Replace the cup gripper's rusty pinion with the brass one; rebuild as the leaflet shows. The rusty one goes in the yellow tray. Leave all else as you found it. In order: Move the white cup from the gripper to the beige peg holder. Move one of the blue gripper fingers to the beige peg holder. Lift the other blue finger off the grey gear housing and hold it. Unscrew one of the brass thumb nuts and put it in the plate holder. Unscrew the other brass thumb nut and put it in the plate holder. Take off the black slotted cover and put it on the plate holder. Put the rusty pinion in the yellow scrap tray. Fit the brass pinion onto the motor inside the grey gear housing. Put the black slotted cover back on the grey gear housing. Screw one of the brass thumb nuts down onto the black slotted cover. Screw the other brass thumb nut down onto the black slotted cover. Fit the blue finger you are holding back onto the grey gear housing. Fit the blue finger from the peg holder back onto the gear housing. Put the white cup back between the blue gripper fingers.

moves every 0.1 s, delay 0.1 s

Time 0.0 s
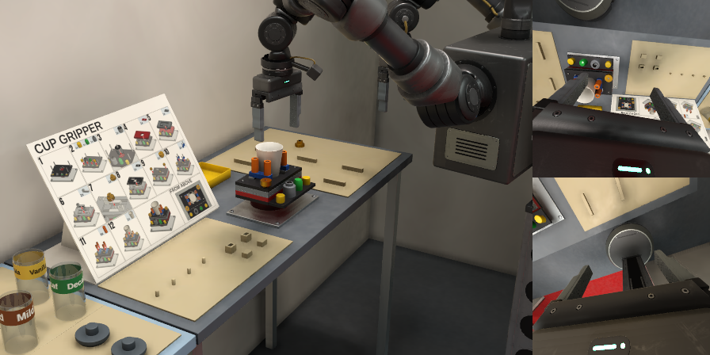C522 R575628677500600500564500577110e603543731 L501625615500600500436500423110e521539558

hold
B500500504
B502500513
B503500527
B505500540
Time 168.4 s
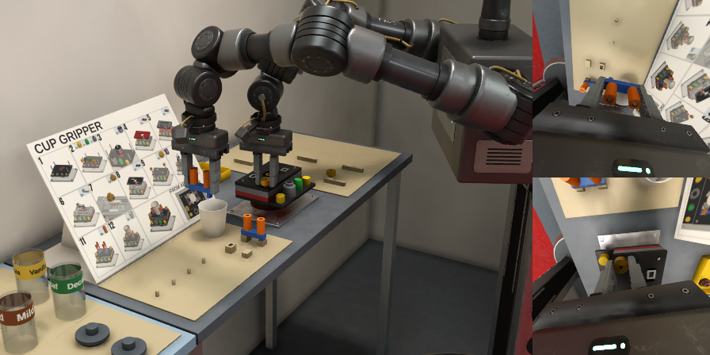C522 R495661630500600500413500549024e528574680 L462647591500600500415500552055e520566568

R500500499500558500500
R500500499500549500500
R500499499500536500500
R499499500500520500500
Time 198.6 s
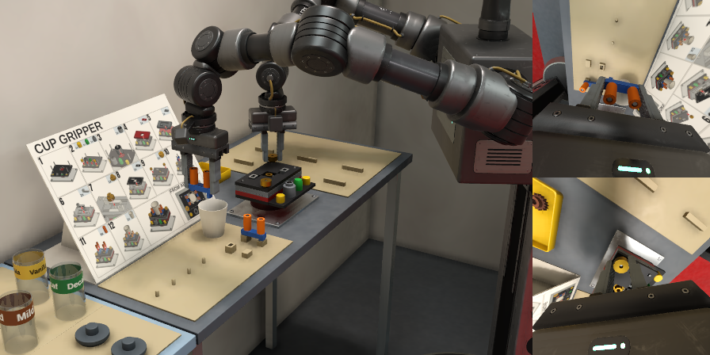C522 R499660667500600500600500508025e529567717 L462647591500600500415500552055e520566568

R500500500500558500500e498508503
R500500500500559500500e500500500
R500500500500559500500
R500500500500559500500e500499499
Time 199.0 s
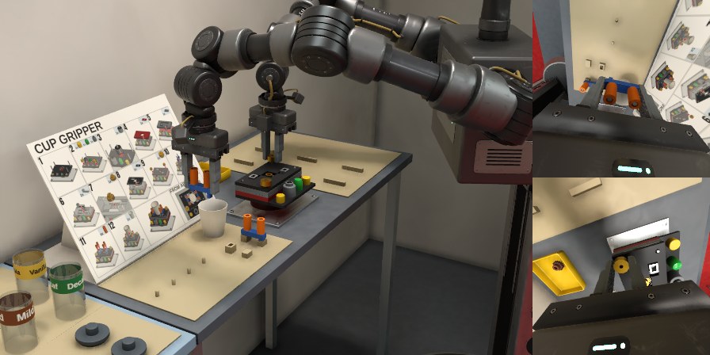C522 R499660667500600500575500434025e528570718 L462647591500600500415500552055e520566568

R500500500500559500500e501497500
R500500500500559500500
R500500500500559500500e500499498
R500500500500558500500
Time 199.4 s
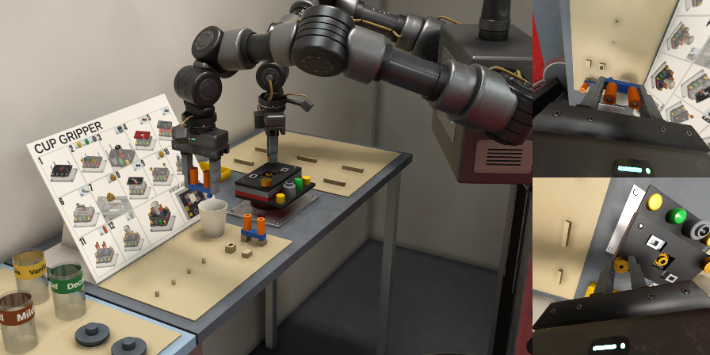C522 R499660667500600500504500400025e528570718 L462647591500600500415500552055e520566568

R500500500500559500500e501497499
R500500500500559500500e500500500
R500500500500559500500e500499500
R500500500500558500500e501497500
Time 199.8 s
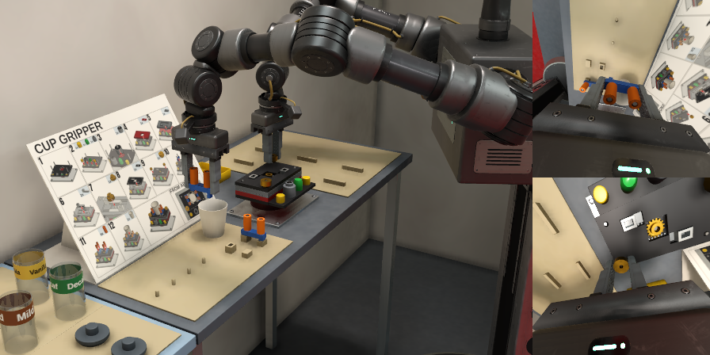C522 R499660667500600500430500429025e528570718 L462647591500600500415500552055e520566568

R500500500500558500500
R500500500500559500500e500501501
R500500500500559500500e500500501
R500500500500559500500e500500500
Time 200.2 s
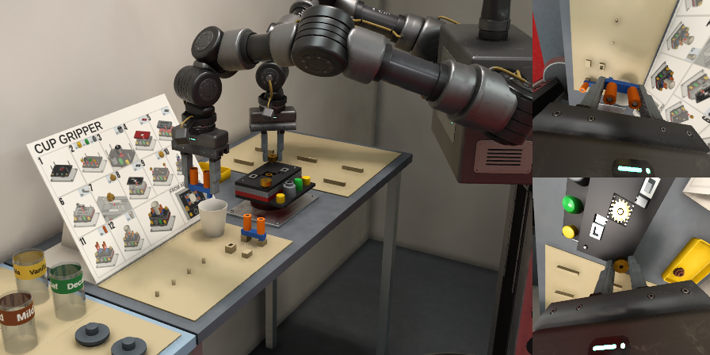C522 R499660667500600500400500501025e528571718 L462647591500600500415500552055e520566568

R500500500500559500500e501498500
R500500500500559500500
R500500500500559500500e500500500
R500500500500558500500e500499500
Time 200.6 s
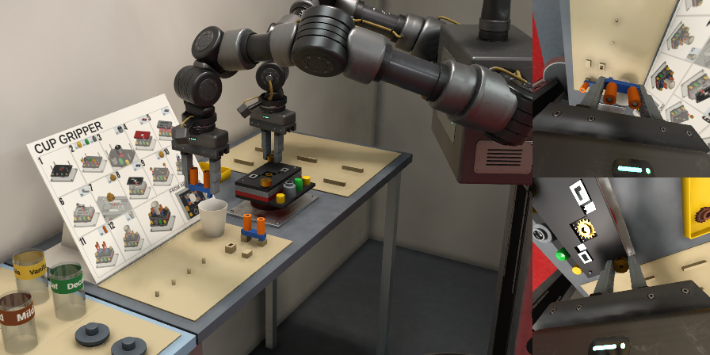C522 R499660667500600500431500573025e528570718 L462647591500600500415500552055e520566568

R500500500500548500500
R500500500500535500500
R500500500500520500500
hold
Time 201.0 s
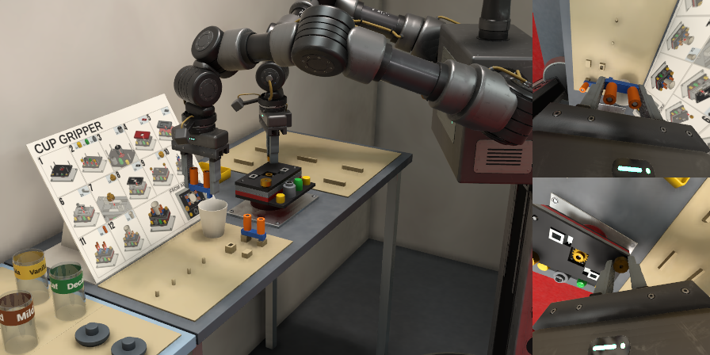C522 R500660667500600500484500599025e528571718 L462647591500600500415500552055e520566568

hold
hold
R500500500500489500510
R500500500500475500508
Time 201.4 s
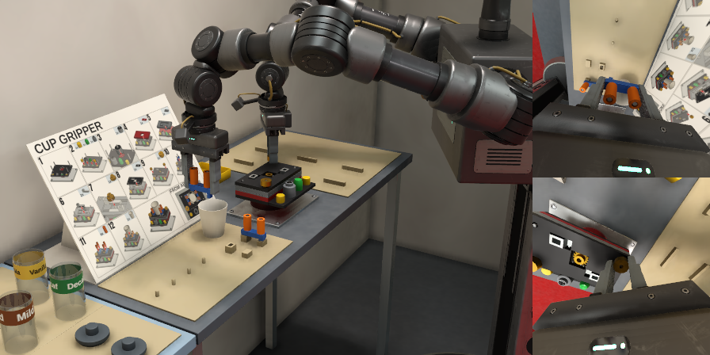C522 R500660667500600500487500599025e528572718 L462647591500600500415500552055e520566568

R500500500500459500500e503490496
R500500500500448500500
R500499500500442500500
R501499500500440500500e504487495
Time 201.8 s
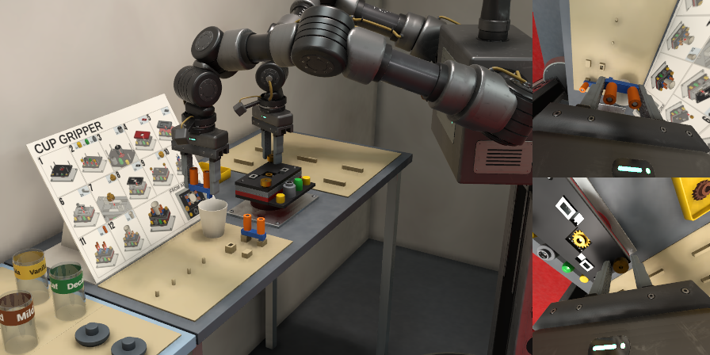C522 R499661667500600500435500576035e528569717 L462647591500600500415500552055e520566568

R501500500500439500500
R500500500500440500500
R500500500500441500500e504488494
R500499500500440500500
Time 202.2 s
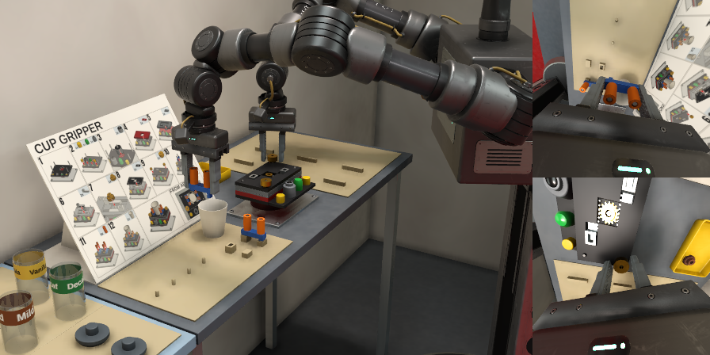C522 R499661667500600500400500503033e530565715 L462647591500600500415500552055e520566568

R500499500500440500500
R500499500500441500500e505488493
R500500500500441500500e502494497
R500500500500440500500
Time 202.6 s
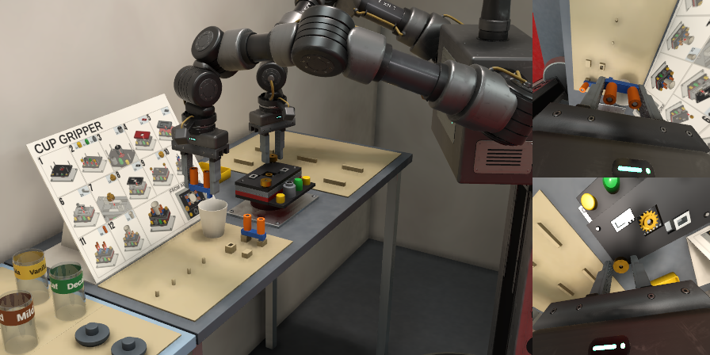C522 R499660667500600500430501429033e531560712 L462647591500600500415500552055e520566568

R500500500499440500500e500501502
R500500500499440500500
R501500501500441500500e500502503
R501499500500440501500
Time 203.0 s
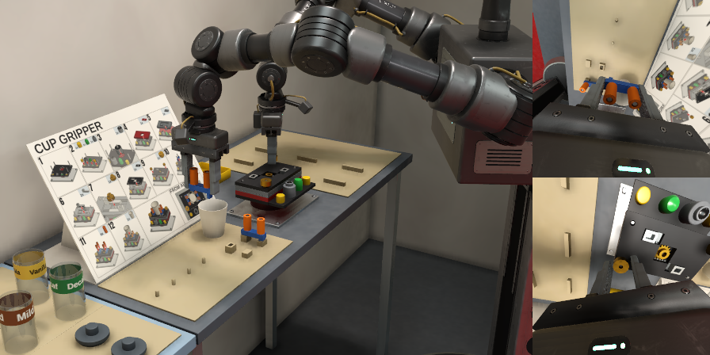C522 R499660667500600500505500400033e532559712 L462647591500600500415500552055e520566568

R501500500500440500500e499502502
R500500500500440500500
R500500500500440500500e499502502
R500500500500440500500
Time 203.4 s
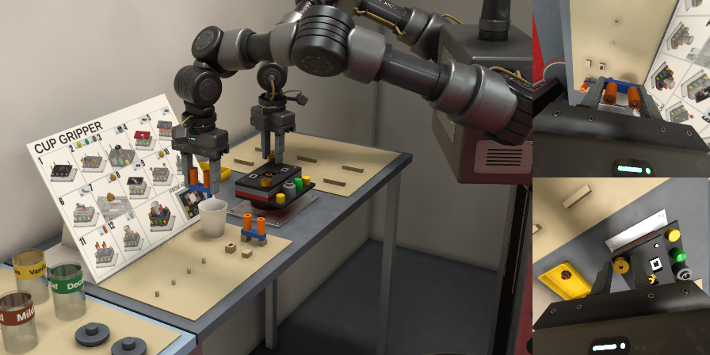C522 R499661667500600500576500436033e532559712 L462647591500600500415500552055e520566568

R500500500500441500500e500500501
R500499500500440500500e500499500
R500500500500440500500e500501502
R500500500500441500500e500500500
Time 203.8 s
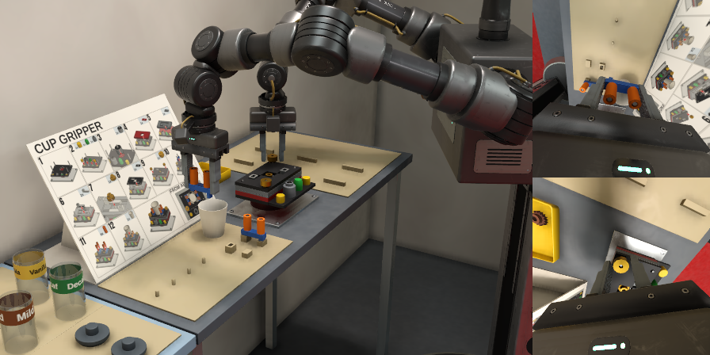C522 R499660667500600500599500512033e532559711 L462647591500600500415500552055e520566568

R500500500500440500500
R500499500500441500500
R501500500500451500500
R501500500500466500482
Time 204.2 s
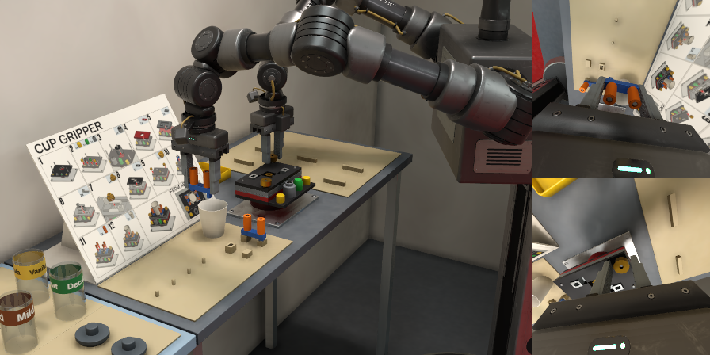C522 R499660667500600500560500580033e532557710 L462647591500600500415500552055e520566568

R500500500500491500500
R500500500500516500500
R500500500500539500500
R500500500500553500500
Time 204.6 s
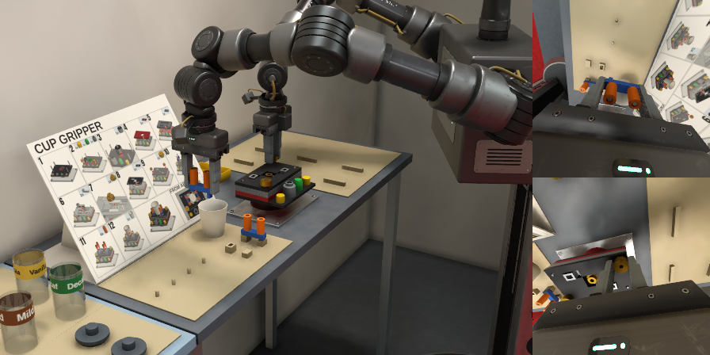C522 R499660667500600500557500582025e533557710 L462647591500600500415500552055e520566568

R500500500500559500500
R500500500500559500500e496511508
R500500500500560500500
R500500500500560500500
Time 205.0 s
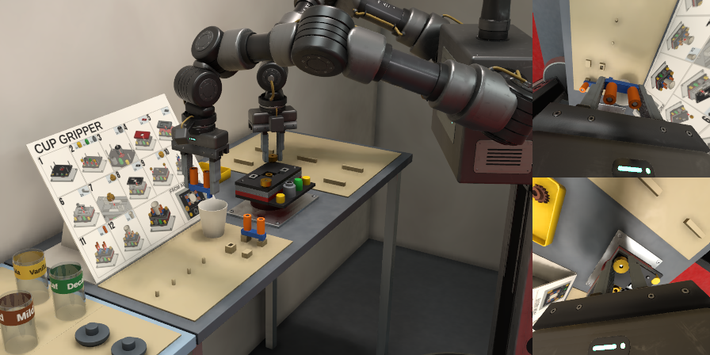C522 R499660667500600500599500517025e531561713 L462647591500600500415500552055e520566568

R500500500500560500500
R500500500500560500500e497510506
R500500500500560500500
R500500500500560500500
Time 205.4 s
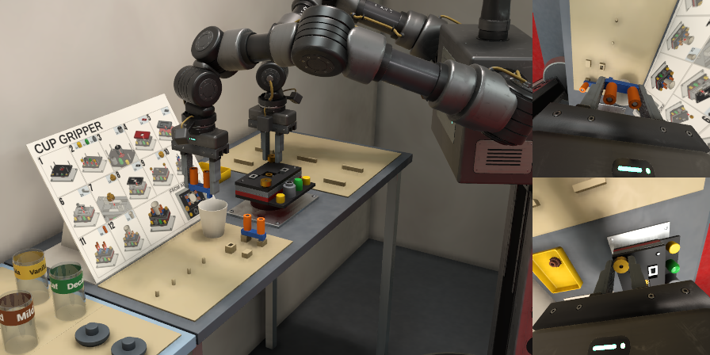C522 R499661667500600500573500431025e529567716 L462647591500600500415500552055e520566568

R500500500500560500500
R500500500500560500500
R500500500500561500500e499503502
R500500500500560500500e501497500
